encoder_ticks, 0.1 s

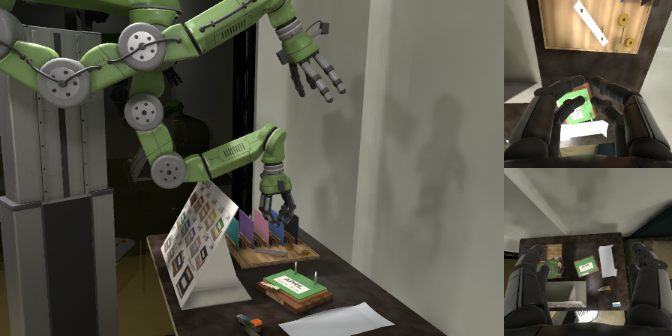R joints -56 57 48 17 151 107 -127, 465 406 563, 23 50 -83, 87 -48 -5, 126, tips 18 -74 147, 18 74 147, -18 74 147, -18 -74 147. L joints 56 -13 22 103 131 133 -40, 279 494 168, 6 11 -99, 42 90 13, 9, tips 18 12 147, 18 -13 147, -18 -12 147, -18 12 147. Torso joints 815. Base. Camera 1063 -484 578, -66 72 -20, 73 68 2
1416,2696,2591,2238,3770,3263,602,126,18,-74,147,18,74,147,-18,74,147,-18,-74,147,2683,1905,2293,3224,3537,3557,1593,9,18,12,147,18,-13,147,-18,-12,147,-18,12,147,815,0,0,2048

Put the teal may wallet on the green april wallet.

1415,2694,2593,2238,3770,3264,601,126,18,-74,147,18,74,147,-18,74,147,-18,-74,147,2805,1867,2324,3223,3516,3593,1438,9,18,12,147,18,-13,146,-18,-12,147,-18,13,146,815,0,0,2048
